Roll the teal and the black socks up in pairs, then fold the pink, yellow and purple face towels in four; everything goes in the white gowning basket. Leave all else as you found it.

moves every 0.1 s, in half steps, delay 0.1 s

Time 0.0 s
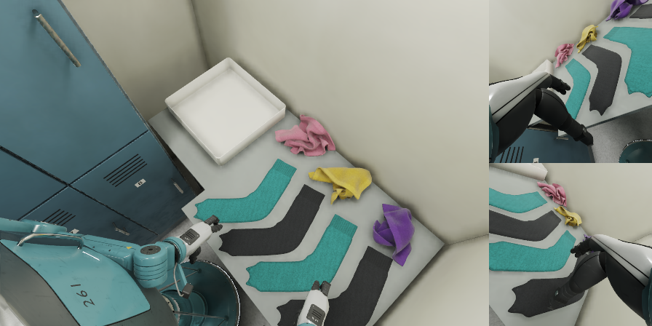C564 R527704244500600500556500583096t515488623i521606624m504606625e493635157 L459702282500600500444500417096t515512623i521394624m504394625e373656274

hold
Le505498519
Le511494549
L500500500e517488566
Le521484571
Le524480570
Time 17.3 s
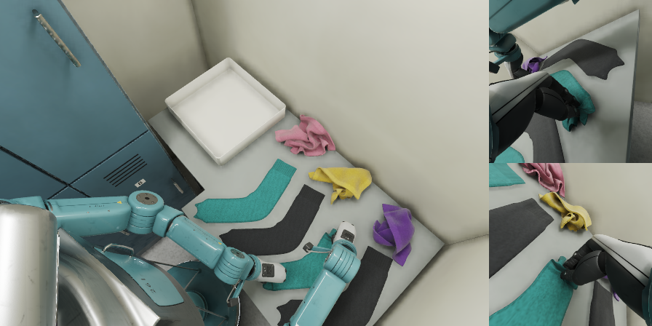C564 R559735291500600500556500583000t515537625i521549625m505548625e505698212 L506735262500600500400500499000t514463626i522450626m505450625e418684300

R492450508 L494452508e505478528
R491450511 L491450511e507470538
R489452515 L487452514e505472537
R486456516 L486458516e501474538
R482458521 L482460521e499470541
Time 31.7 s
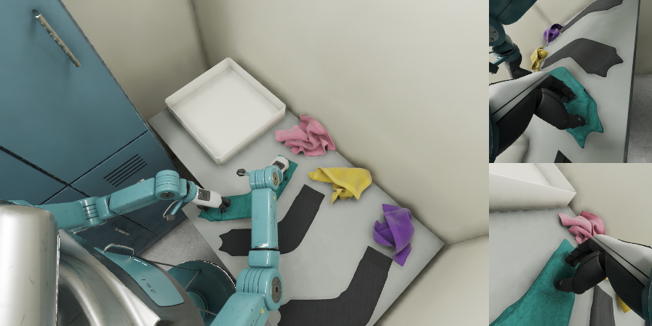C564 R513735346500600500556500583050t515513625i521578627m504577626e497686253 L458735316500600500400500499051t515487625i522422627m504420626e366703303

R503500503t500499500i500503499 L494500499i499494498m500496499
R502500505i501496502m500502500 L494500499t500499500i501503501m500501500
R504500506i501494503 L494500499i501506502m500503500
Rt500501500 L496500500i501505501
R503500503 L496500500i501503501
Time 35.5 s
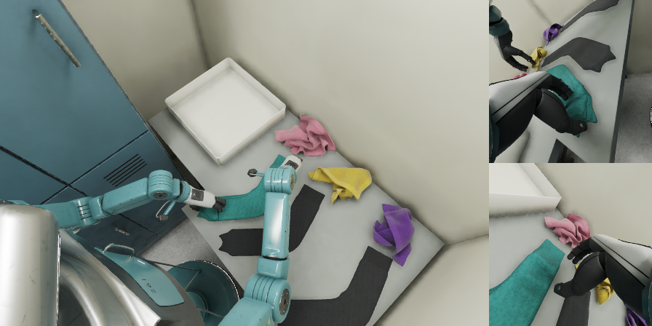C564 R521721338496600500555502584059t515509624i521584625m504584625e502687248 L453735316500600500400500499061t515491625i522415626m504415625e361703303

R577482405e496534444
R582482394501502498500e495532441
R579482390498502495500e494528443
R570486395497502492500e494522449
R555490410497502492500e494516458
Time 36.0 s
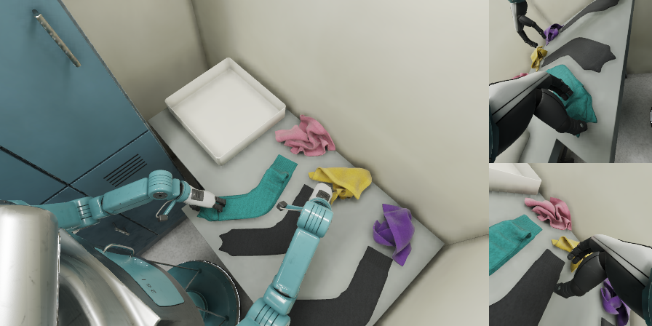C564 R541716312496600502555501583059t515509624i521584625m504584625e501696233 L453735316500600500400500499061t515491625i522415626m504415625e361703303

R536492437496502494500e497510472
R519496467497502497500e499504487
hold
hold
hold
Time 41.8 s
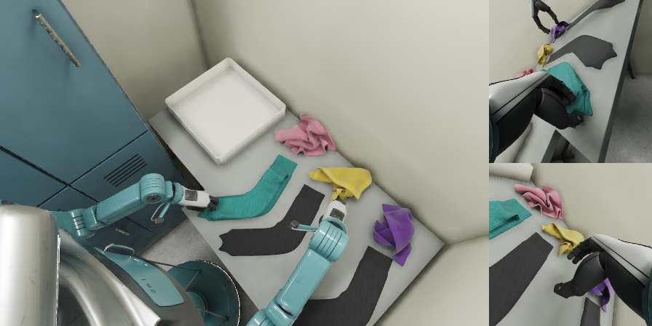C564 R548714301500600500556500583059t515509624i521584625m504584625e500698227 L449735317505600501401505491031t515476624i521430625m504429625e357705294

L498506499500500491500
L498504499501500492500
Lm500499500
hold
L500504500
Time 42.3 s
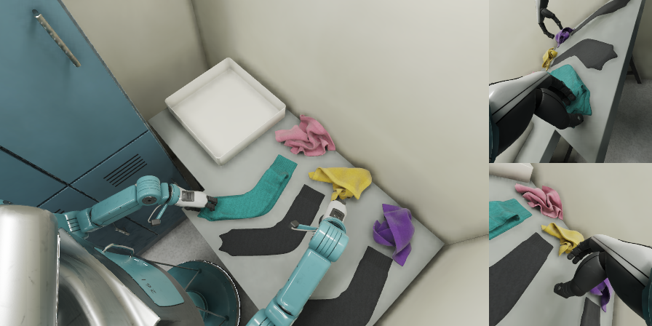C564 R548714301500600500556500583059t515509624i521584625m504584625e500698227 L449736317512599502401512491032t515476624i521429625m504430626e353705292

hold
Lt500497500i500502500m500504499
Lt500496500i500504500m500506500
L503504499i500504500
L503504499t500496500i500505500m500505500
Li500505500m500505500
L500504500t499497500i500505500m500505500
L503506499t499497500i500505500m500505500
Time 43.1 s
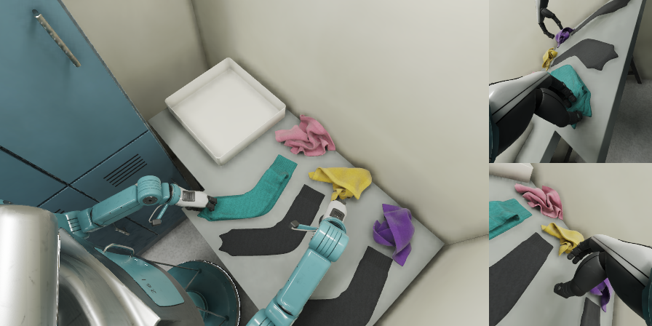C564 R548714301500600500556500583059t515509624i521584625m504584625e500698227 L449736317512599502401513491020t516471624i521434625m504437625e354705292

Lt500496500i500506500m500505500
Lt500496500i500506500m500505500
L500506500t500496500i500506500m500506500
Lt500496500i500507499m500506499
L501508498t500496500i500507499m500506499
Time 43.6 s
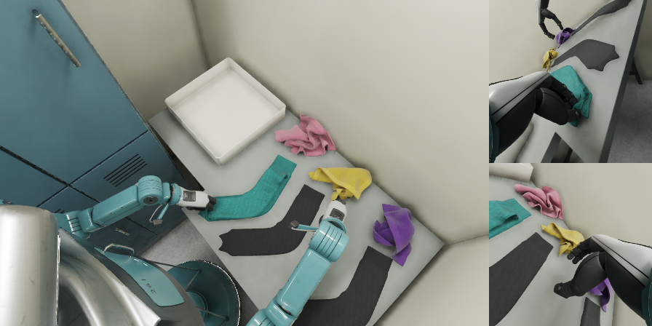C564 R548714301500600500556500583059t515509624i521584625m504584625e500698227 L450735317513599502401513491008t515466624i521440626m504444626e354705292

Lt500495500i500507500m500506500
L500506500t500495500i500506500m500505500
Lt500494500i500501499m500505500
Lt500493500i500500499
L499506497t501490497i499509497m500505498
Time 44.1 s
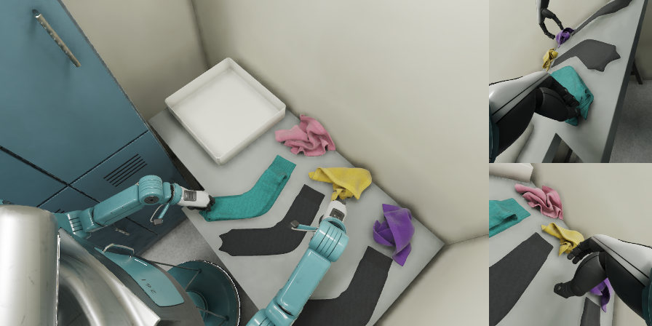C564 R548714301500600500556500583059t515509624i521584625m504584625e500698227 L451735317513599502401513491000t515463626i522447626m504450627e355705292

Lt502478492i498516494m501508496
L498506499t503468486i497522490m501511494
Lt504466484i498523489m501511494
hold
hold
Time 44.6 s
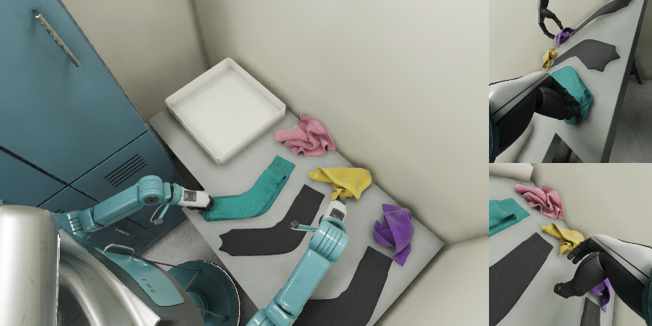C564 R548714301500600500556500583059t515509624i521584625m504584625e500698227 L451735317512599502401513491000t515462626i521449626m506454625e355705292

hold
L500500500
L500498500499500502500
L503498499498502505500
L504492500498504510500
L508486501498504514500
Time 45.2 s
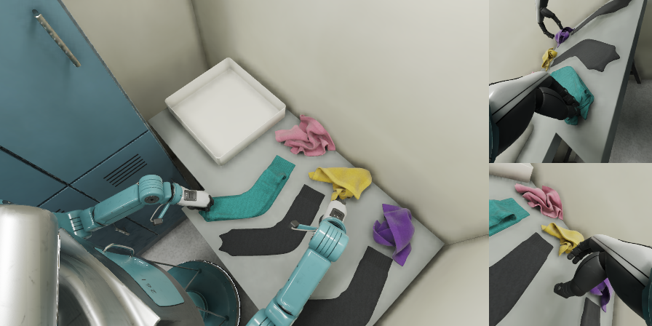C564 R548714301500600500556500583059t515509624i521584625m504584625e500698227 L451735317511599501401511492000t515462626i521449626m506455625e356705293

L511480500498504519500
L511480500497504521500
L513480501497502521500
L514482502497502521500
L517484501497502521500e547488536
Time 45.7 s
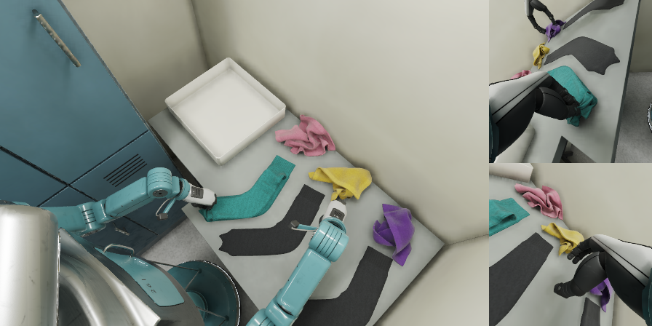C564 R548714301500600500556500583059t515509624i521584625m504584625e500698227 L453730317494600499400494495000t515462626i521449626m506456625e366704299

L517486501497500521500e543480545
L517488501499500522500e542476549
L517488501500500520500e543474545
L517492501498500519500e540476537
L517494501497500516500e538478528
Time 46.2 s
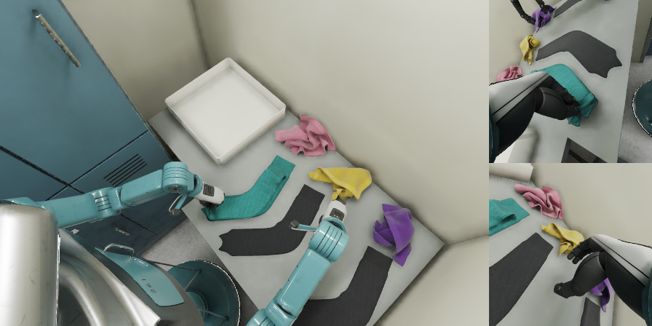C564 R548714301500600500556500583059t515509624i521584625m504584625e500698227 L456727317475597499403475496000t515462626i521449626m506456625e379699310

L513494501500500511500e528482521
L509496500499500506500e517486516
L504498500500500504500
L502500501
hold
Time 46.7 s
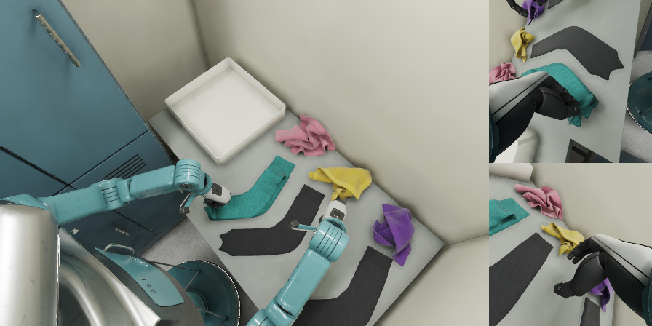C564 R548714301500600500556500583059t515509624i521584625m504584625e500698227 L459725317466594498406466496000t515462625i521449626m506456625e385695316

hold
L502500501499500502500
L506500501499500506500e511488514
L513502501500500511500e524480519
L514502502500500515500e533476519
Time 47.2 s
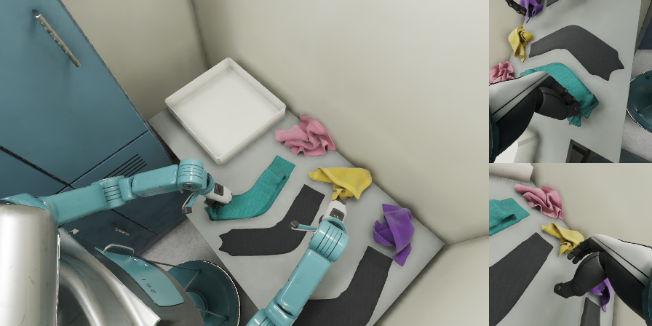C564 R548714301500600500556500583059t515509624i521584625m504584625e500698227 L460725317463593498407463496000t515462625i521449626m506456625e387694317

L520500500498500519500e544470519
L522500501499500522500e550464520
L522502501499500522500e551460518
L522502501499500522500e551460514
L522502501499500522500e552458510
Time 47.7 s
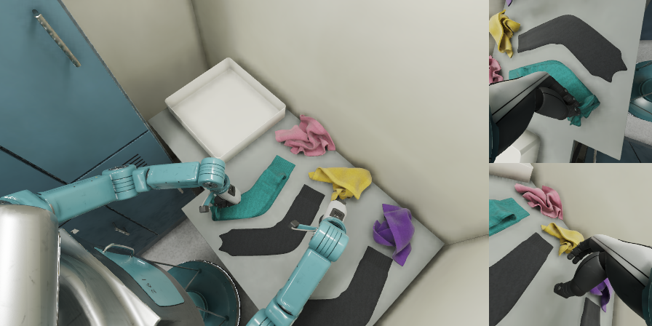C564 R548714301500600500556500583059t515509624i521584625m504584625e500698227 L464726317446584497416446496000t515462625i521449626m506456625e398685322

L523502502499500522500e555456504
L523504502497500521500e555456498
L522508501497500521500e557456490
L521514503499500522500e558456482
L523518503500500520500e564456469
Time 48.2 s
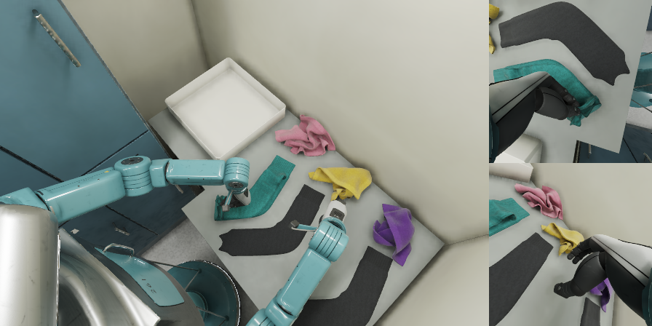C564 R548714301500600500556500583059t515509624i521584625m504584625e500698227 L469727318430571496429430497000t515461625i521449626m506456625e413674322

L522522501498500519500e566460455
L517520501499500517500e564462445
L510516502501500512500e552468446
L505510502501498507500e541472450
Le524484471
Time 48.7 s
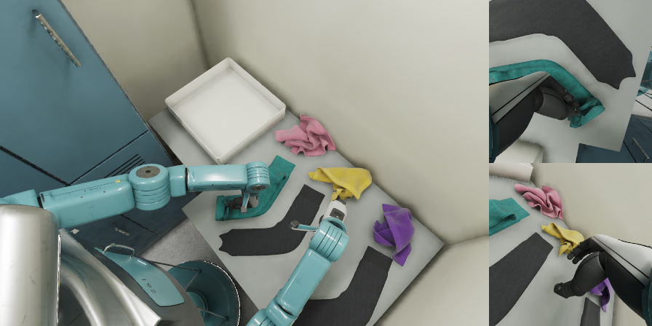C564 R548714301500600500556500583059t515509624i521584625m504584625e500698227 L473731318420560496440420497000t515461625i521449626m506456625e429663310

L502502501e508494491
Le503500499
hold
hold
hold
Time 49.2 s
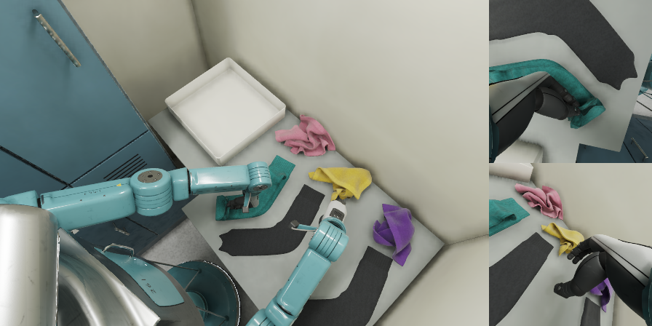C564 R548714301500600500556500583059t515509624i521584625m504584625e500698227 L474731318420559495441420497000t515461625i521449626m506456625e432661305

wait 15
Lt503473487i498519491m499505496
L500498500t501488495i499505497m499493500
L500496500501502498500t500506499i500491500m499484501
Lt500512500i500489500m499479503e487506525
L499498502t500514500i500485499m500485501
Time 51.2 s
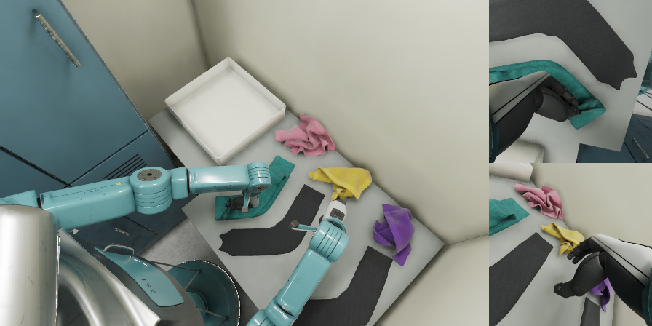C564 R548714301500600500556500583059t515509624i521584625m504584625e500698227 L474731318420560496440420497002t515462624i521444626m504446624e431661307

L500496500499500497500t500508500i500492499
Lt500502500i500498500
L498498499e495496511
Le498494505
hold
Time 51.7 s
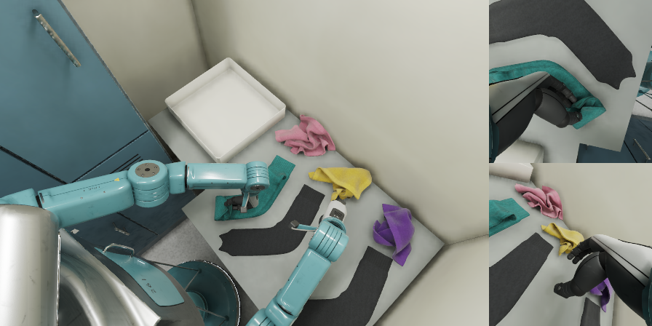C564 R548714301500600500556500583059t515509624i521584625m504584625e500698227 L474730318421561496439421497022t515472624i521434626m504435625e429662311

L500500500
hold
hold
L504498502502500496500
L508496501501500492500
L513492501500500485500
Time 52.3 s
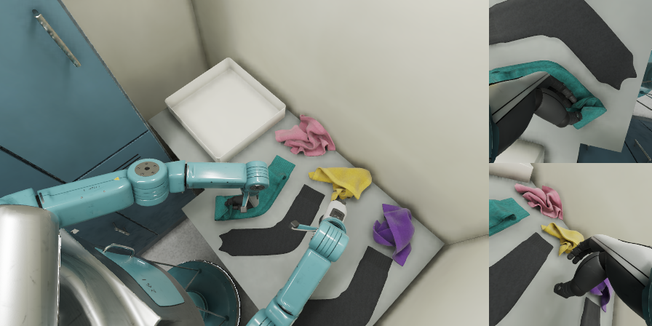C564 R548714301500600500556500583059t515509624i521584625m504584625e500698227 L474730318422562497438422497022t515472624i521435626m504435625e429661312

L516488503500500480500
L514484502502498477500e464496547
L508482501502498475500e456494555
L500478500501500472500
L498474499501500472500
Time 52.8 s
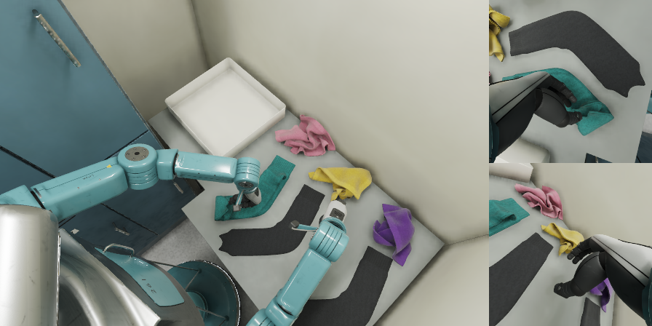C564 R548714301500600500556500583059t515509624i521584625m504584625e500698227 L478726318436577497423436496022t515472624i521435626m504435625e421661323

L498474499500500476500
L498476499500500480500
L498482499500500485500
L498488499500500489500
L500494500
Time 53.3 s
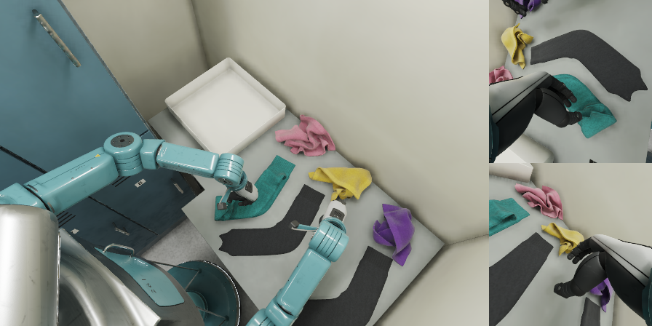C564 R548714301500600500556500583059t515509624i521584625m504584625e500698227 L478721318452588498412452496022t515472624i521435626m504435625e410662333

hold
L500498500500500500500
hold
hold
hold
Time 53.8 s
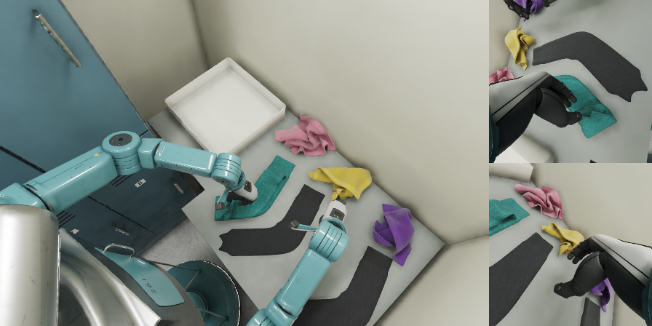C564 R548714301500600500556500583059t515509624i521584625m504584625e500698227 L478720318453588498412453495022t515472624i521435626m504435625e408662334

L502502496498502499500
L502506486495504496500
L503508473493508490500e489528491
L504510460489512484500e480546485
L505510454487514481500e475558478
L504508451486514477500e466568472
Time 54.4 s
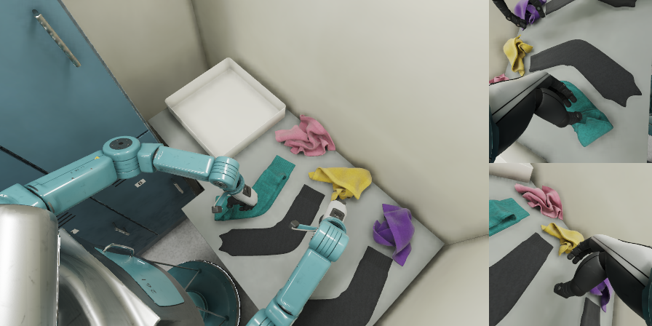C564 R548714301500600500556500583059t515509624i521584625m504584625e500698227 L479722313459591496409459503022t515472624i521435626m504435625e406668332

L502506455486512472500e459574464
L498502464488508468500e451576457
L494498480493502466500e444576449
L485500495497498468500e440574443
L475502511500492470500e435566439
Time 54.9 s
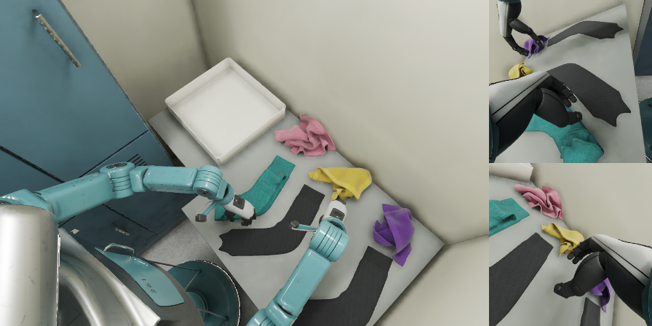C564 R548714301500600500556500583059t515509624i521584625m504584625e500698227 L480723303484598488402485514022t515472624i521435626m504435625e395687322

L467504525505488474500e434558436
L458506536507486479500e438548438
L452512540511484485500e441538441
L451512542513484490500e447528446
L453512536511486494500e457520455
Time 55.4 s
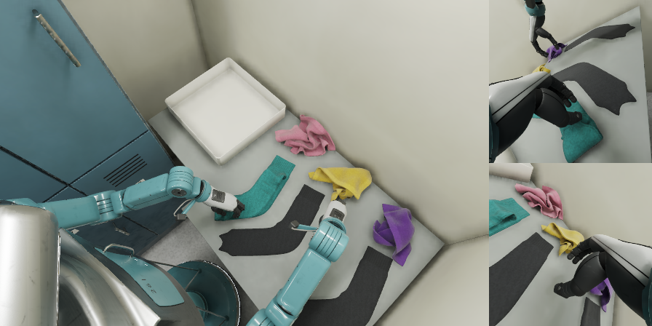C564 R548714301500600500556500583059t515509624i521584625m504584625e500698227 L471724310507599492400507504022t515472624i521435626m504435625e377701306

L459510528510488498500e466514463
L471506520507492499500e478508475
L486502511504496500500
L497502503
hold
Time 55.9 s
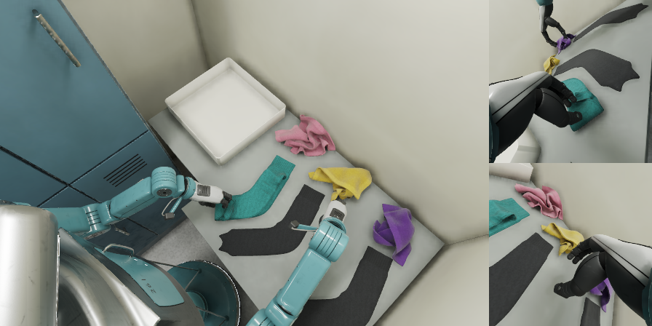C564 R548714301500600500556500583059t515509624i521584625m504584625e500698227 L462726317511599500401511495022t515472624i521435626m504435625e369705298

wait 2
L500502500t500504500i500495500m500495500
L500506500499500497500t500505500
L498514499500500496500
L498518499
L500520500500500496500
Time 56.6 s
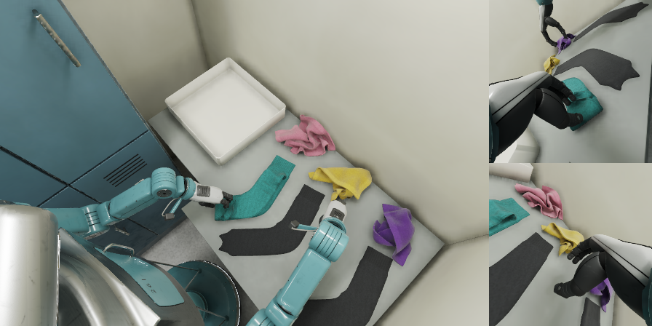C564 R548714301500600500556500583059t515509624i521584625m504584625e500698227 L462728317512599500401512495031t515476624i521430626m504430625e368705297

L500522500501500494500
L498522499501500494500
L498520499500500496500
L500514500
L500510500501500498500
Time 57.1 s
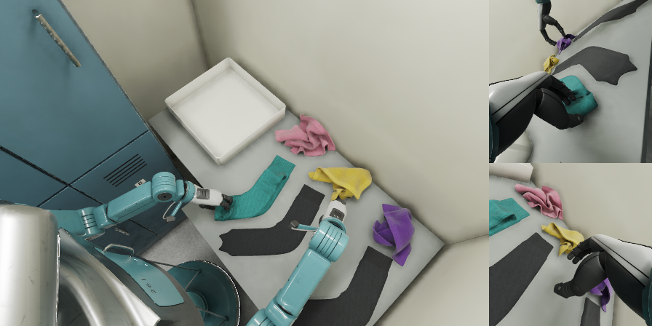C564 R548714301500600500556500583059t515509624i521584625m504584625e500698227 L462733317516599500401516495032t515477624i521430626m504430625e365705295

L500506500
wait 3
Li500500499
L500502500m500499501
hold
L500504500
hold
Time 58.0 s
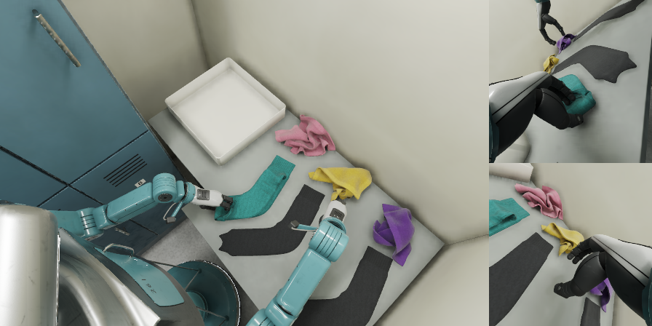C564 R548714301500600500556500583059t515509624i521584625m504584625e500698227 L462735317517599501402517495032t515477624i521430625m504430625e364705294

hold
Li500499501
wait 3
Lt500495500i500505500m500506500
L502502501i500506500
Lt500495500i500506500m500506500
Lt500496500i500506500m500506500
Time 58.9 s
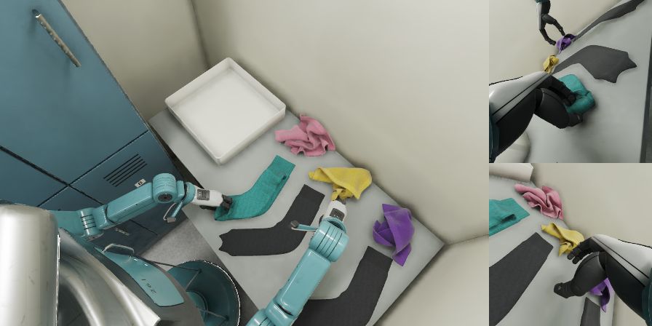C564 R548714301500600500556500583059t515509624i521584625m504584625e500698227 L462735317517598501402517495025t515474624i521433626m504433626e364705294

Lt500496500i500506500m500506500
Lt500496500i500507499m500506499
Lt500496500i500507499m500507499
Lt500495500i500507500
Lt500495500m500505500
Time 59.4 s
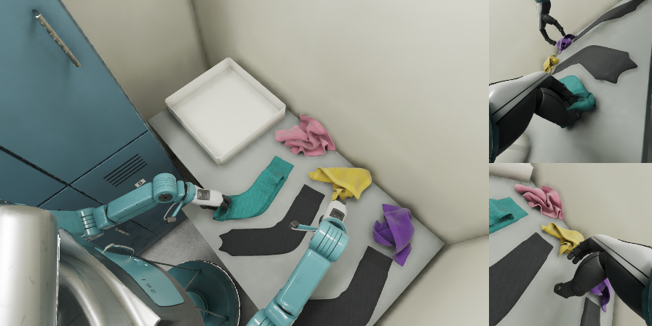C564 R548714301500600500556500583059t515509624i521584625m504584625e500698227 L463735317517598501402518495013t515469625i521440626m504441625e364705294

Lt500494500i500507500m500505500
Lt500493500i500509499m500506500
L498504499t500492499i500510498m500507499
Lt500494498i500507498m500503498
Lt501482494i498513495m501507496
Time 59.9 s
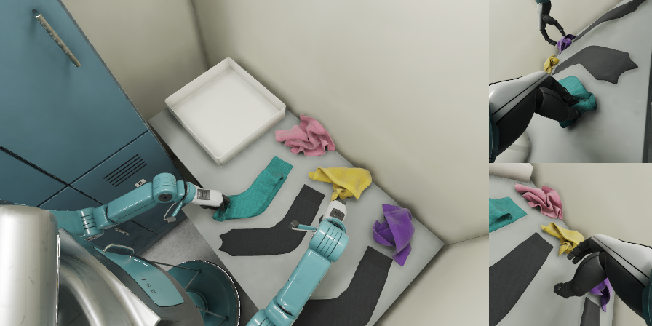C564 R548714301500600500556500583059t515509624i521584625m504584625e500698227 L463734317518598501402518495004t515466626i522447626m504446627e364705294

L498504499t503472489i497519492m501510495
Lt504465485i497524489m501512494
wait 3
L500504500
hold
L502502501
hold
L502504501
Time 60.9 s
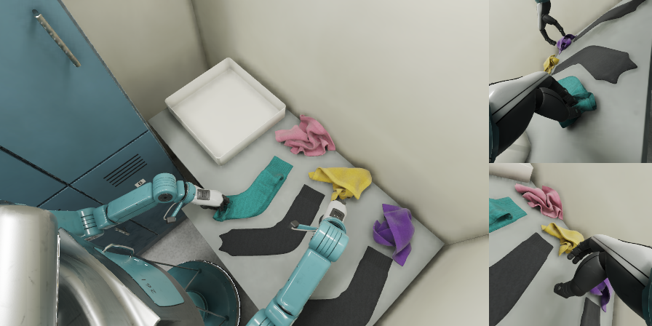C564 R548714301500600500556500583059t515509624i521584625m504584625e500698227 L463734317517599501402517495002t515465626i522449626m504448626e365705294

hold
hold
hold
L502502501
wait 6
L496500498499500502500
L492500499498500504500
L485498500499500506500
